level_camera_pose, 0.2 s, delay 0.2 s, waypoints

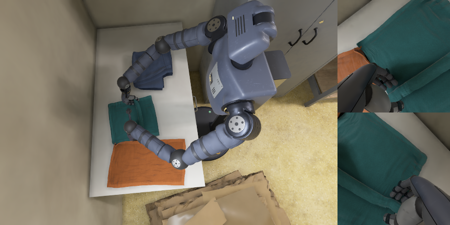R -254 1178 496, 55 83 6, -81 55 -19, 39, tips 15 21 125, 21 74 126, 4 75 126, -13 77 123, -29 78 110. L -207 1178 288, 53 83 16, 82 -55 15, 37, tips 15 -21 124, 21 -71 126, 4 -74 125, -13 -75 123, -29 -78 110. Base. Camera 2025, -2 94 33, 100 2 0
R436794374555583506419555481039t500500500i500500500m500500500r500500500l500500500 L448795322553583516582445515037t500500500i500500500m500500500r500500500l500500500 B500500500

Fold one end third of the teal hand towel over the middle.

R436793374553585505417553481052t500492499i500507499m501505499r501503499l501505499 L448794322550585516584448515053t500508500i500492500m500492500r501494499l502495499
